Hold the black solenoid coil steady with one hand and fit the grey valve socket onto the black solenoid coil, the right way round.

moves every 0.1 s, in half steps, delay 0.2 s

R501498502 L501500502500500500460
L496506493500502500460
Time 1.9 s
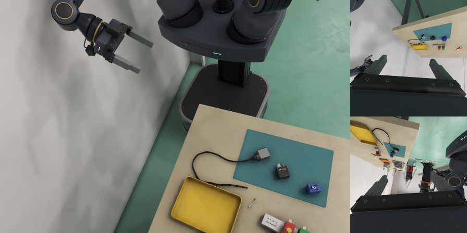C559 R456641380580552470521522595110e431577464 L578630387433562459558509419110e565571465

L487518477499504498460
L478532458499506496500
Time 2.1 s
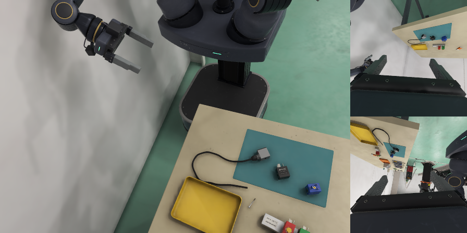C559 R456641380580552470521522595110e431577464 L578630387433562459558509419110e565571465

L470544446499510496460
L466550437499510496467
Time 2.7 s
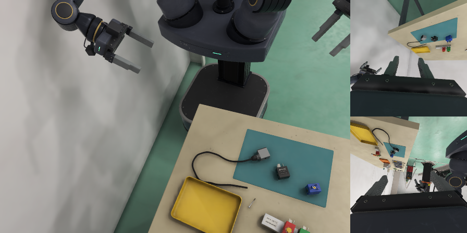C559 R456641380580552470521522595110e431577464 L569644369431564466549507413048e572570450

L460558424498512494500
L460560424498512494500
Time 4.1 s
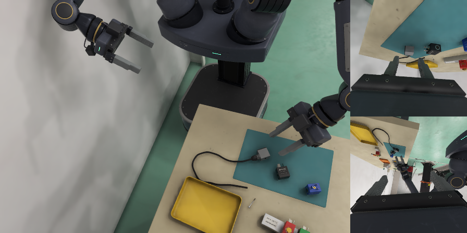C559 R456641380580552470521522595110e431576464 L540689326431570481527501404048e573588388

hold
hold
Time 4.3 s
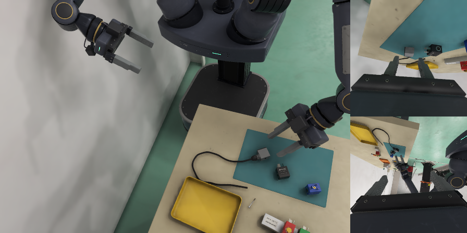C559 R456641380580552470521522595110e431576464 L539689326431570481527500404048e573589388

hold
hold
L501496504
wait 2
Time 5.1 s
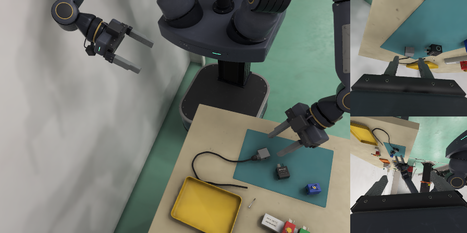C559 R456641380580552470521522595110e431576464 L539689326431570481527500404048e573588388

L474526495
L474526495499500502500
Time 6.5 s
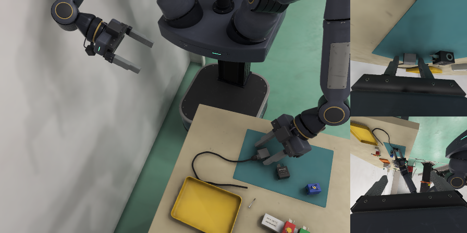C559 R456641380580552471521522595110e431576464 L530698323431569481527500404048e571594381

R499498502500500500460
R499498502500500500460 L499498502500500500460
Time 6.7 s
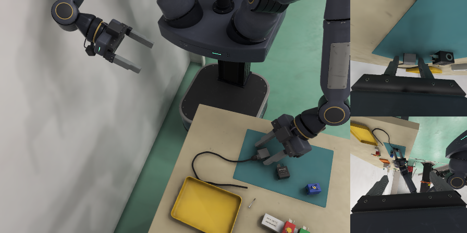C559 R456641379580552471521522595099e431576464 L531698323431569481527500404048e571594381

R499498504500500500460
R501498504500500500460
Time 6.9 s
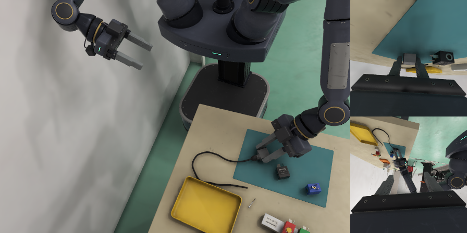C559 R456641379580552471521522595070e431576464 L531698323431569481527500404029e571594381

R501498502498500501465
hold
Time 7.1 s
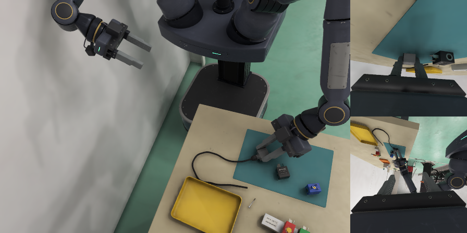C559 R456641380580552471521522595063e431576464 L530698323431569481527500404028e571594381

hold
R502502501 L501496502
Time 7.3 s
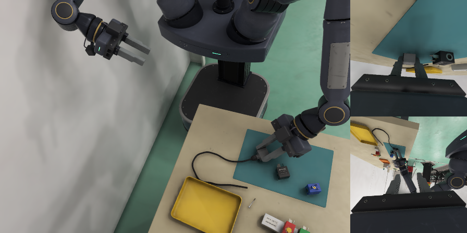C559 R456641380580552470521522595034e431576464 L530698323431569481527500404028e571594381

R514510492502498501500 L501480502
R530520481505496505500 L498462509498502501500
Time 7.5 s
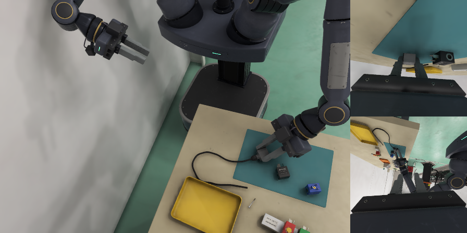C559 R456641379580552470521523595028e431576464 L530698323431569481527500404028e571594381

R546530471506494507500 L491462534500510500500
R556538464507494509500 L484472563499516498500
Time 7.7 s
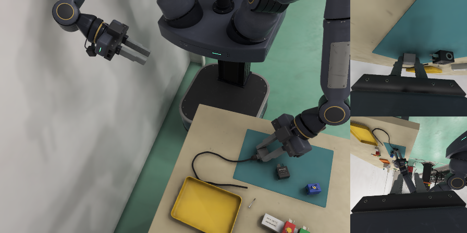C559 R457642379580552471520522595028e431577463 L531697323431569481527500404028e571593382

R564544455507492510500 L478484585499522498500
R570546452508490512500 L476496592499524498500
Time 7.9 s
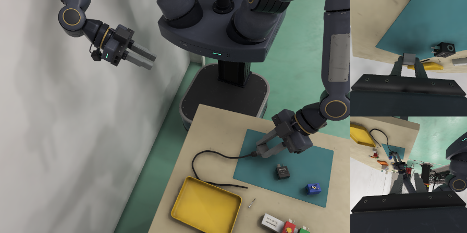C559 R462645375580555474518520596028e432578459 L530693326430569483524500403028e571590385

R571550449510492512500 L479516572502520499500
R575552448510492512500 L485532550502514499500
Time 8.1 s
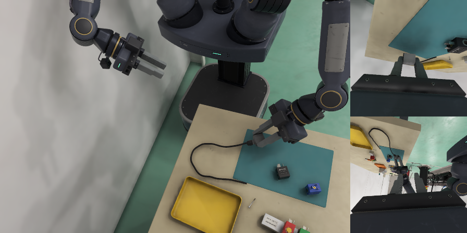C559 R469650370578558478514518597028e435580452 L528691335430570488516499401028e571587389

R573550449510492512500 L494536524
R571548451508490512500 L499528511
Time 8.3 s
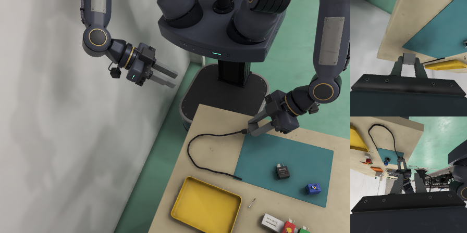C559 R476655365576563484509514599028e439583444 L525692343429570493509499400028e571586391

R564542455507492510500 L501514504
R554536462507494510500
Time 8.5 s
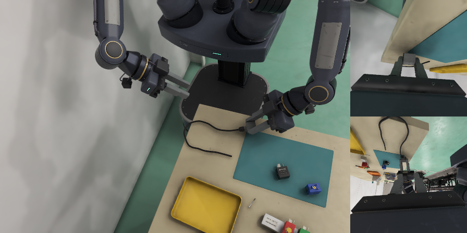C559 R484661359574566489506511599028e443587436 L525696346429570496506500400028e571588388

R544530471504496507500 L499500502
R531522479504496505500
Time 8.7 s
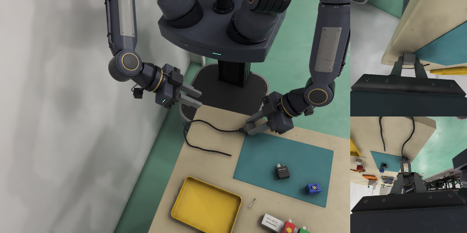C559 R491666353571570493502508600028e449592429 L525698346429570496506500400028e572589387

R516510489
hold
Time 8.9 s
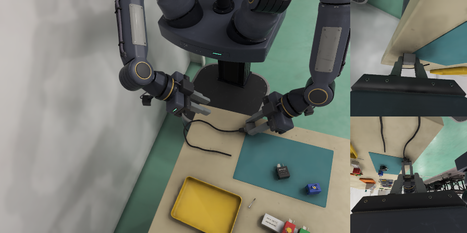C559 R496669350569572496499506600028e453596424 L525698346429570496506500400028e571589387

R499498502
hold
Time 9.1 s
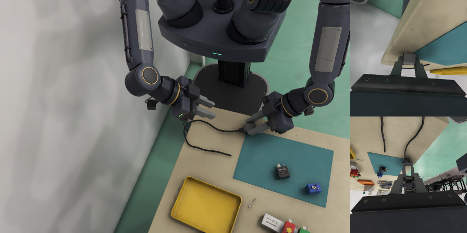C559 R499671348568573498498504600028e455599422 L525698346429570496506500400028e572589387

hold
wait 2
R497496505
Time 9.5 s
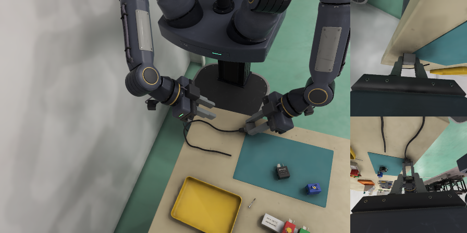C559 R499671348569573498498505600028e455598422 L525698346429570495506500400028e572589387

hold
hold
hold
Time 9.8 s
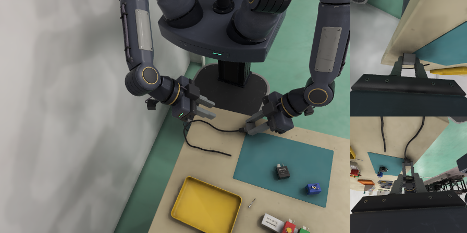C559 R498671348569573498498505600028e455598422 L525698346429570495506500400028e572589387

L499500502499500498521
hold
hold
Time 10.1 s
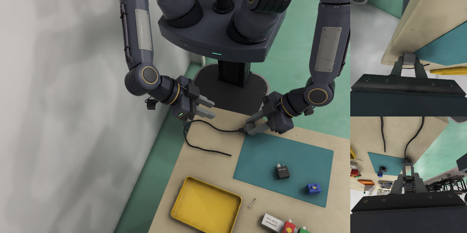C559 R498671348569573498499505600028e454598422 L525698346429570495506500400028e572589387

hold
hold
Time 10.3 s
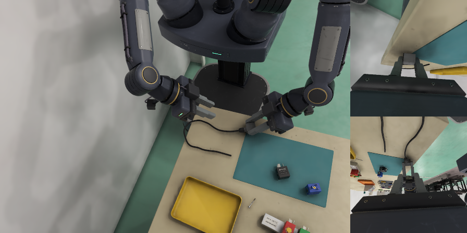C559 R498671348569573498498505600028e454598422 L525698346429571495506500400029e571588387

hold
L502496501
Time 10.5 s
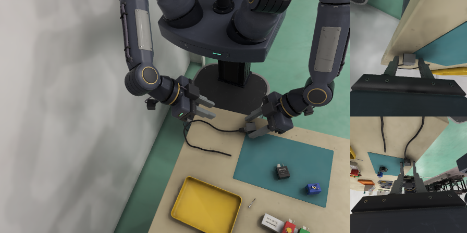C559 R498671348569573498498505600028e454598422 L525698346429571495506500400049e571588387

L513486503
L526474503
L534464501496506495500
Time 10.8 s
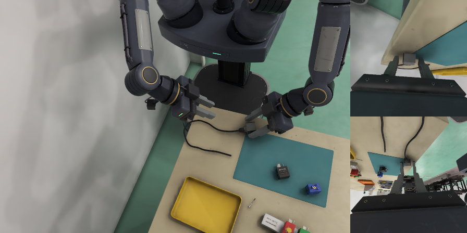C559 R498671348569573498498505600028e454598423 L525698346429571495506500400049e571588387

L534460495491514490500
L526466489487520485500
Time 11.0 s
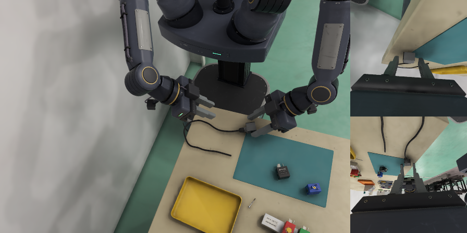C559 R498671348569573498498505600028e454598423 L527696346430571495506500400049e572587389

L517476485484524481500
L512482484484526480500
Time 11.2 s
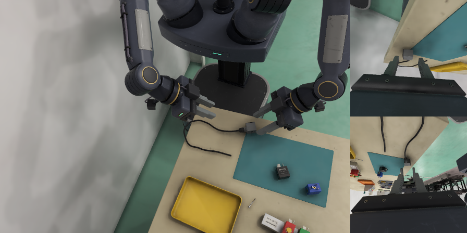C559 R498671348569573498498505600028e454598423 L531692345432573496502497400049e572584393

L510486483482526480500
L508488483481526478500
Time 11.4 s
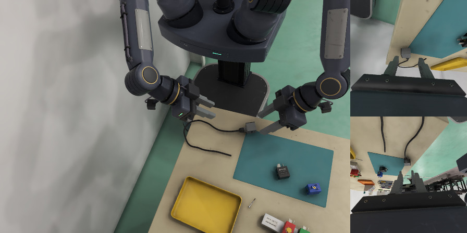C559 R498671348569573498498505600028e454598422 L533689344436577498493491401049e571583394

L505488482481526478500
L505486482484526480500
